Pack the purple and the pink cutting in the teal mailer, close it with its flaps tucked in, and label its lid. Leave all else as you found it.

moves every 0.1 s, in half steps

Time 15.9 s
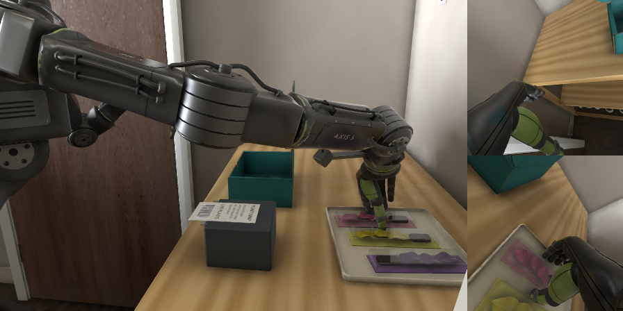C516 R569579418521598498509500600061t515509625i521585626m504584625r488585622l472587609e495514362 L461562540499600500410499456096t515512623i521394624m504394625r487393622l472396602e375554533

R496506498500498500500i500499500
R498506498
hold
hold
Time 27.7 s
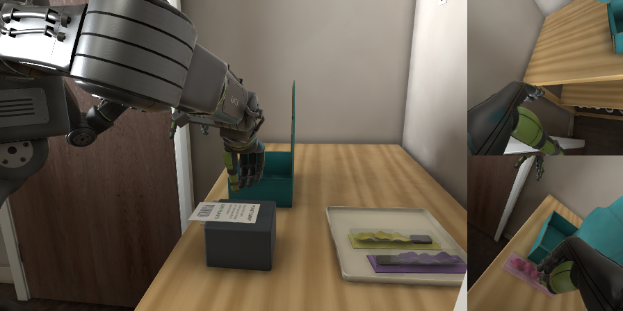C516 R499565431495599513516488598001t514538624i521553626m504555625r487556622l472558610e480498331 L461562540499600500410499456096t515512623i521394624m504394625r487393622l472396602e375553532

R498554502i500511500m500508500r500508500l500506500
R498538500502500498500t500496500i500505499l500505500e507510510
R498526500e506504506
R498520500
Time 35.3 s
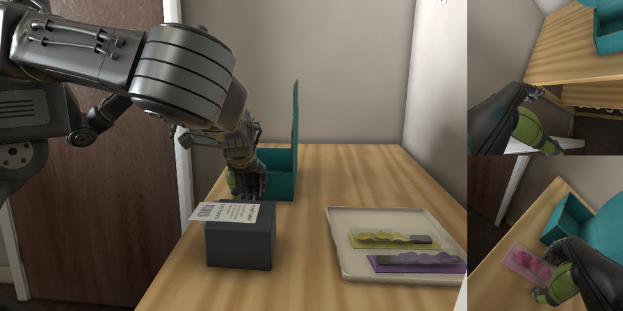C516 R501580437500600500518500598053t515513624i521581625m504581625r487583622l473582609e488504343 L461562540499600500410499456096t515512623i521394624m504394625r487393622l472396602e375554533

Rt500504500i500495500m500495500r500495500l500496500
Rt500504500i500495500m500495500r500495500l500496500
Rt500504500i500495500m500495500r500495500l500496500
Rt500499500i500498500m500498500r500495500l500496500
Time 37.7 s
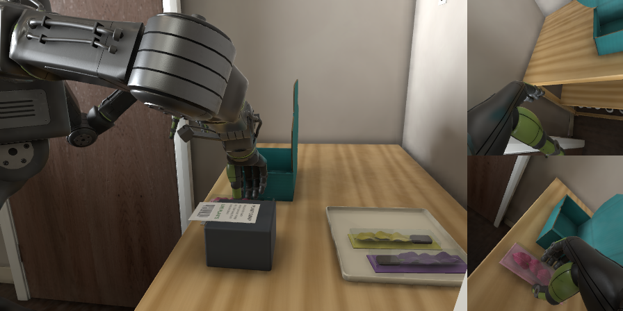C516 R501576437500600500518500598043t515517624i521575625m504574625r487573622l472571609e488501342 L461562540499600500410499456096t515512623i521394624m504394625r487393622l472396602e375554533

R496420498500502502500t498510498r501498500
R497422512500512500500
R498434526500524500500
R500454536500532500500
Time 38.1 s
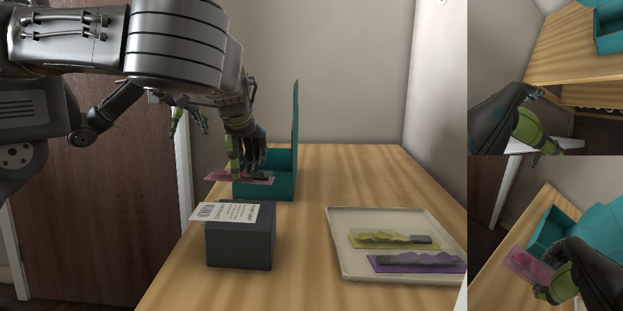C516 R501561438500600500524500597043t514517624i521574625m504575625r488574622l472571609e488496341 L461562540499600500410499456096t515512623i521394624m504394625r487393622l472396602e375554533

R500472538500536500500
R500482534502538500500
R500484532502540498500
R498486530500538498500e521502543
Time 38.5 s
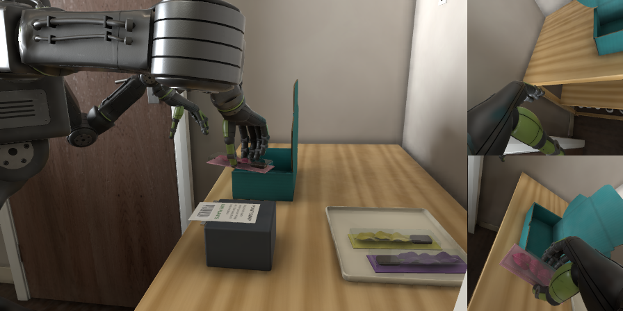C516 R502555446500600500552500585043t514517624i521574625m504575625r488574622l472571609e493496349 L461562540499600500410499456096t515512623i521394624m504394625r487393622l472396602e375554533

R498488530500538500500e523498549 Le500500500
R500492526500538500500t501510499m500497499r500497499
R501496524500538500500
R502492526502538498500
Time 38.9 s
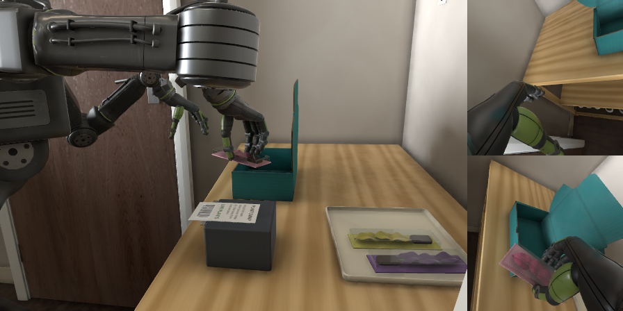C516 R502553452500600500571500570043t515517624i521574625m504574625r488574622l472571609e497497360 L461562540499600500410499456096t515512623i521394624m504394625r487393622l472396602e375554533

R503496524500538500500
R505498524500538500500
R506500526500538500500
R508502529500538500500e508506565
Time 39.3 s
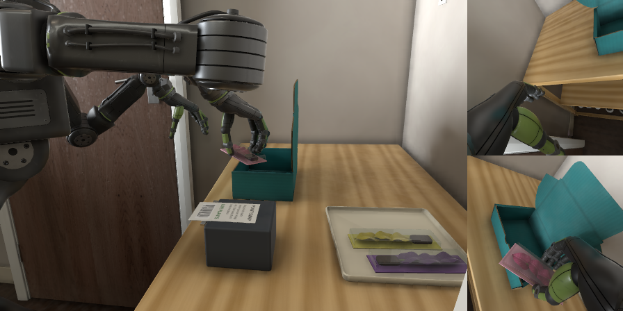C516 R503553458500600500590500544043t515517624i521574625m504574625r488573622l472571609e500499372 L461562540499600500410499456096t515512623i521394624m504394625r487393622l472396602e375554533

R512502531500538498500e506504566
R516504533500538498500e504504566
R520506535500536500500
R524502539502536500500
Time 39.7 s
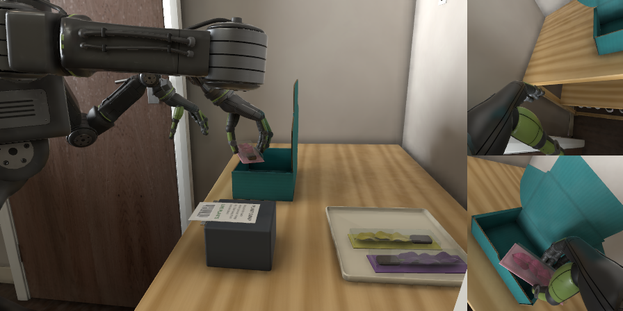C516 R506555464500600500598500521043t515517624i521574625m504574625r488573622l472571609e501500386 L461562540499600500410499456096t515512623i521394624m504394625r487393622l472396602e375554533

R527504546502538500500
R531504550500536500500
R535504552500534498500
R531502546500528498500
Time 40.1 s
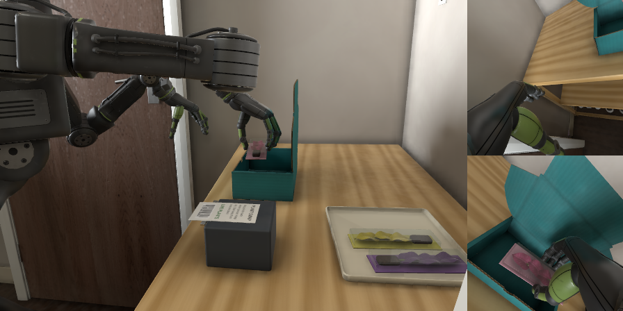C516 R513556475500600500600500494043t515517624i521574625m504574625r488573622l472571609e499503402 L461562540499600500410499456096t515512623i521394624m504394625r487393622l472396602e375554533

R524500535502520498500
R513498519502512500500
R504498504
hold
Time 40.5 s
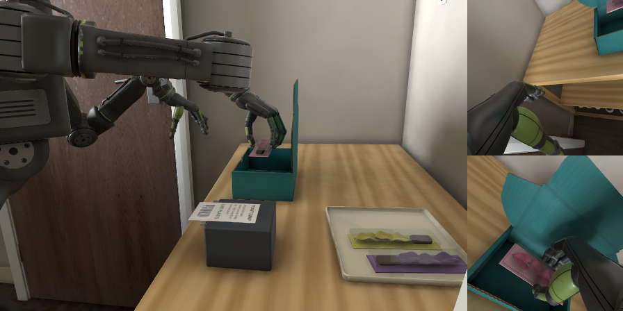C516 R517556482500600500598500480043t515517624i521574625m504574625r488573622l472571609e497503409 L461562540499600500410499456096t515512623i521394624m504394625r487393622l472396602e375554533

hold
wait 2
R500498498
R500498496
R500498496e502490500
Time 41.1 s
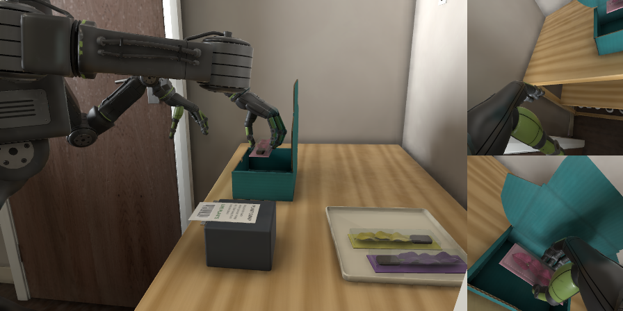C516 R517556482500600500598500480043t515517624i521574625m504574625r488573622l472571609e497503409 L461562540499600500410499456096t515512623i521394624m504394625r487393622l472396602e375554533

Re500494502
hold
hold
R498524496
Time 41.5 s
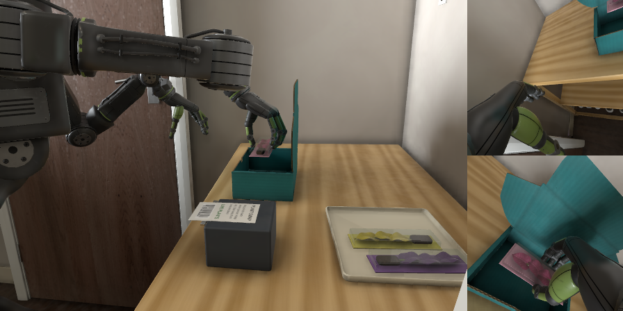C516 R518556482500600500598500480043t515517624i521574625m504574625r488573622l472571609e497502409 L461562540499600500410499456096t515512623i521394624m504394625r487393622l472396602e375553532

R498546494
R498562494
R500562494500498498500t499511499i499496500r500499500
R498556494e494526502
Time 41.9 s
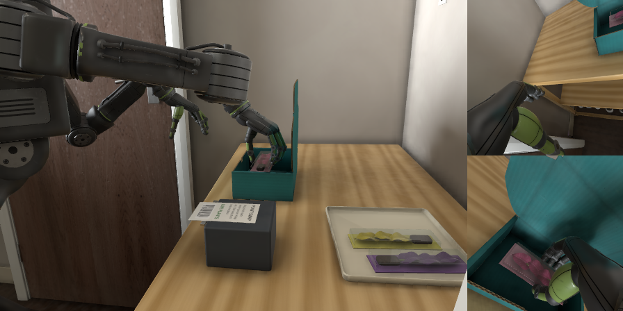C516 R518568481500600500598500481043t515517624i521574625m504574625r487573622l472571609e496509409 L461562540499600500410499456096t515512623i521394624m504394625r487393622l472396602e375554532

R498542496e496516502
R500530496
R500522496
R498520498
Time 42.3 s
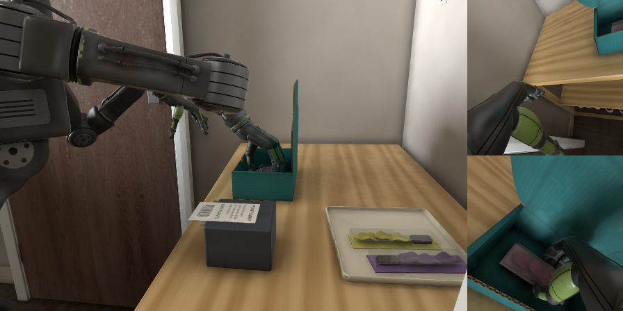C516 R518576480500600500598500481042t515517625i520575626m504575625r487574622l472571609e495512409 L461562540499600500410499456096t515512623i521394624m504394625r487393622l472396602e375554533

R498518498
hold
hold
hold
R500498498
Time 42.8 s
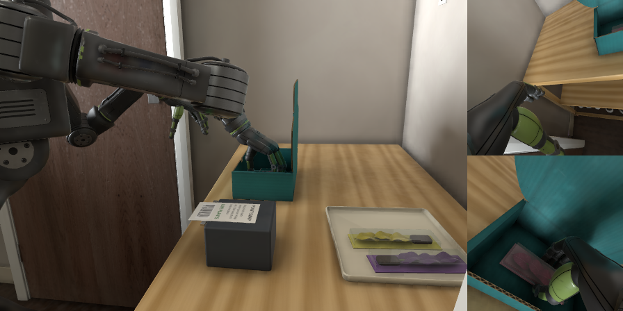C516 R517579480500600500598500481042t515517625i520575626m504575625r487574622l472571609e494514409 L461562540499600500410499456096t515512623i521394624m504394625r487393622l472396602e375554533

Rt499507499
Rt500502500i500499500m500499500r500499500
R498498498t500499500i500501500m500501500r500501500l500501500
Rt500497500i500504500m500504500r500504500l500504500
Rt500496500i500505500m500505500r500506500l500506500
Rt500490500i500510500m500511500r500512500l501514500
